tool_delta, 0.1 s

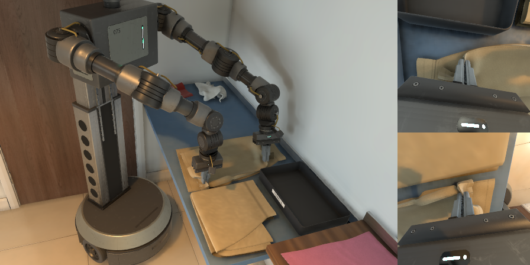R 72 892 992, -2 100 6, -93 0 -36, 3. L 341 892 1146, 7 95 -31, -97 0 -22, 2. Base. Camera 924, 3 56 83, 100 -5 0

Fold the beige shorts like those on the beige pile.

R502500507500494500502 L498499506500497499498 B500500500
